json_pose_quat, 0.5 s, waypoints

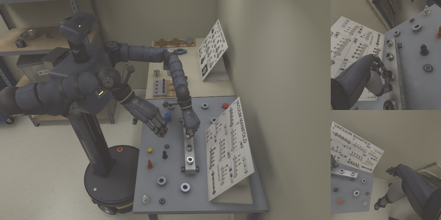R 536 -290 434, 0 0 -100, 100 0 0, 96, tips 15 -12 123, 21 106 124, 4 106 125, -13 107 122, -28 104 102. L 592 2 83, 0 0 -100, -67 75 0, 11, tips 18 -27 107, 18 -64 107, 6 -43 68, -10 -41 61, -22 -40 55. Base. Camera 833 -791 1062, -30 65 -69, 93 35 -7
{"right": {"position": [0.536, -0.290, 0.434], "rotation": [0.000, -0.707, -0.707, 0.000], "gripper": 0.096, "thumb": [0.015, -0.012, 0.123], "index": [0.021, 0.106, 0.124], "middle": [0.004, 0.106, 0.125], "ring": [-0.013, 0.107, 0.122], "little": [-0.028, 0.104, 0.102]}, "left": {"position": [0.592, 0.002, 0.083], "rotation": [0.001, -0.356, 0.934, 0.000], "gripper": 0.011, "thumb": [0.018, -0.027, 0.107], "index": [0.018, -0.064, 0.107], "middle": [0.006, -0.043, 0.068], "ring": [-0.010, -0.041, 0.061], "little": [-0.022, -0.040, 0.055]}, "base": [0.000, 0.000, 0.000]}

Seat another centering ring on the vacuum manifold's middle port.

{"right": {"position": [0.537, -0.289, 0.434]}, "left": {"position": [0.592, 0.002, 0.071], "gripper": 0.009, "thumb": [0.018, -0.028, 0.106], "index": [0.018, -0.061, 0.107], "middle": [0.006, -0.043, 0.069], "little": [-0.021, -0.040, 0.055]}}
